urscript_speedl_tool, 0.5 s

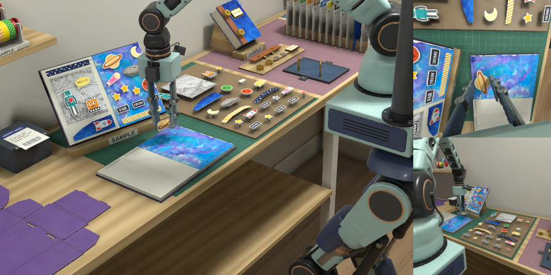R -149 846 1619, 1 100 0, 92 -1 -40, 39. Base. Camera 917, -2 49 87, 100 4 0

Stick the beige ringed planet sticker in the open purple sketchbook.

speedl(in_tool([-0.043, -0.014, 0.029, 0.00, 0.00, -0.04]), a=5)
rq_move(190)
set_base([0.000, 0.000, 0.000])
